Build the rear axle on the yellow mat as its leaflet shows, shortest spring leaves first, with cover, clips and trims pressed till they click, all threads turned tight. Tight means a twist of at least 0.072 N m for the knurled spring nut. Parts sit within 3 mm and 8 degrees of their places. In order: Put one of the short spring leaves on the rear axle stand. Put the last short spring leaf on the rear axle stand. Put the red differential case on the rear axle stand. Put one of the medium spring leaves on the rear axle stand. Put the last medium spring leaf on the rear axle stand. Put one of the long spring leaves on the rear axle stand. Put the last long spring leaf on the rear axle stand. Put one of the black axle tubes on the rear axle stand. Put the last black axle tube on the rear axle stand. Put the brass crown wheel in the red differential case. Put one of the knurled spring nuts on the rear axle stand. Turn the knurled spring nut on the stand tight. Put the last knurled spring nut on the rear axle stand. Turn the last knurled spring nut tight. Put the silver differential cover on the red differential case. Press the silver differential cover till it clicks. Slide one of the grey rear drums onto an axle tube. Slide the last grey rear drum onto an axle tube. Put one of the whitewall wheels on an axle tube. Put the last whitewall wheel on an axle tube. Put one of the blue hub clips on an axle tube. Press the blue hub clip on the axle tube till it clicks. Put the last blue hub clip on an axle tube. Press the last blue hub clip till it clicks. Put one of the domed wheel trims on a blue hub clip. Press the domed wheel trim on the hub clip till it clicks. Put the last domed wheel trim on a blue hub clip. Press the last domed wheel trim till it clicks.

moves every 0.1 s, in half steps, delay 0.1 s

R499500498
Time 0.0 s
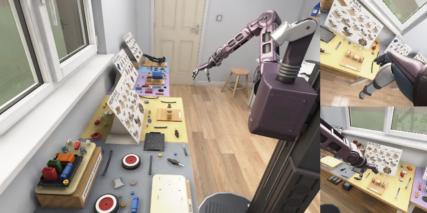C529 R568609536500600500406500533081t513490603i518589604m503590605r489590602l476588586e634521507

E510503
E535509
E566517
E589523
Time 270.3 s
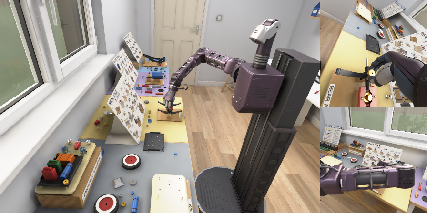C529 R520656523500600500448500414013t512526604i520552604m506552604r492535547l482535543e577583581

hold
R502498496502500501500t503511497i499496499r500501500
Rt501505499i500498500m500498500
R502498494501496503500t500499500i500501500m500501500r500499500e505512504
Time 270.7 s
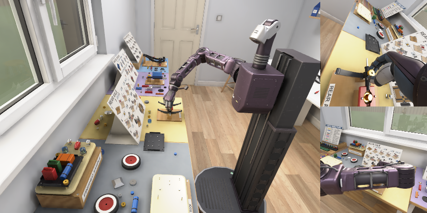C529 R520656523500600500448500415014t512526604i520552605m506552604r492536547l482535543e577583581

R502498496501490503500t500497500i500503500m500503500r500499500e507516505
R502498496502478501500
R501500498503464499500i500501500
R501500498500448500500
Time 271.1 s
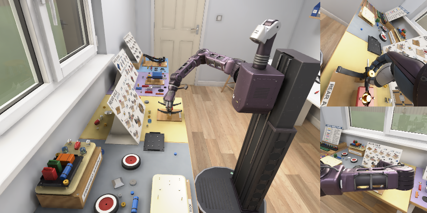C529 R521656522500600501462501408020t512523604i520555605m506555604r492535547l482535543e576586581

R501500498500436500500
R501498498500424500500t500499500r500500501l500500501
R501498498501416498500t500504500i500498501m500497501r500499508l501498507e450514460
R501500498501412498500t501505499i500501500m500500501
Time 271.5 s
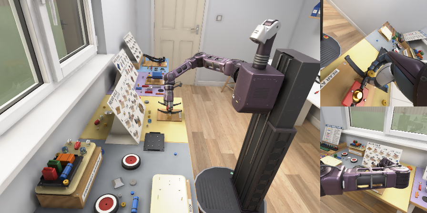C529 R521656523500600500514500401019t512523604i520554605m506555605r492535549l482534545e569591576

R499500497500416500500t500504500i500498501m500497501
R501500498502448501500t500504499i500499500m500500499l500500502
R501500498502488501500t500509497i499497499m500497498r500500499l500500499
R501500498502536501500t501513496i499495498m499496498r500500497l500500498
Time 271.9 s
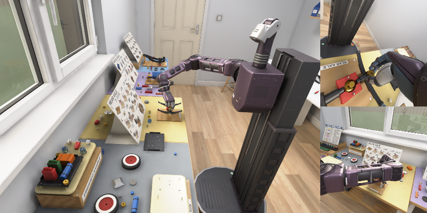C529 R520656523500600500549500413015t513525604i520553605m506553604r492534555l482533550e562592569

R503498497502572501500e544488544
R503498497499588502500i499495499m500496499r500500498l501500498
R502498496499588502500t501512497r500500498l501500498e553484544
R502498496499580502500r500500498
